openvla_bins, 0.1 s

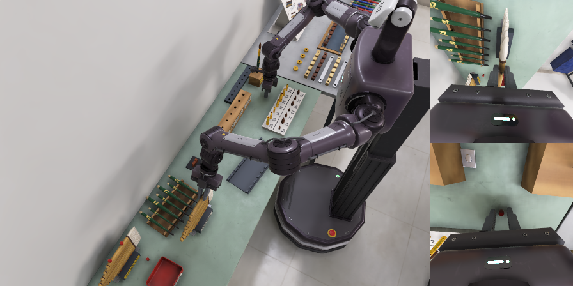R 274 -262 1863, 3 54 84, 31 -80 51, 25. L -48 209 1392, -18 81 56, 88 38 -28, 12. Base. Camera 2220, -3 -55 -84

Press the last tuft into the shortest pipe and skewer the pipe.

128 128 128 128 128 128 58 128 128 128 128 128 128 0 128 128 128
